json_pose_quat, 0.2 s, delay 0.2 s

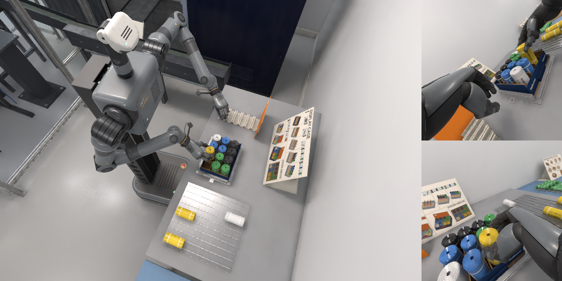R 402 -18 133, 61 43 -66, 59 -81 1, 40, tips 17 19 124, 26 76 125, 6 76 124, -14 43 56. L 413 228 129, 30 -30 -91, -65 63 -42, 20, tips 17 -29 123, 25 -65 124, 6 -65 124, -13 -40 66. Base. Camera 535 -560 1275, -11 47 -88, 97 26 2
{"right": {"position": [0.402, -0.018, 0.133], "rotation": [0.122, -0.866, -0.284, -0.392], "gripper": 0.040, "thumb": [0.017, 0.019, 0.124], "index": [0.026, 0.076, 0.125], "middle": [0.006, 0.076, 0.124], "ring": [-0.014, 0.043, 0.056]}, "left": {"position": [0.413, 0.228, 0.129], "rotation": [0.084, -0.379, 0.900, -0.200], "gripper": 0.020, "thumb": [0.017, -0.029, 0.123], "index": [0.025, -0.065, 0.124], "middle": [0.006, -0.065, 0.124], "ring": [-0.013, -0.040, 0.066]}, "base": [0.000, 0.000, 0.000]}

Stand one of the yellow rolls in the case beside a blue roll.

{"right": {"position": [0.403, -0.019, 0.100], "rotation": [0.121, -0.866, -0.285, -0.392], "gripper": 0.025, "thumb": [0.018, 0.032, 0.121], "index": [0.026, 0.069, 0.124], "middle": [0.006, 0.070, 0.123], "ring": [-0.013, 0.043, 0.056]}, "left": {"position": [0.414, 0.228, 0.129], "ring": [-0.013, -0.041, 0.066]}}
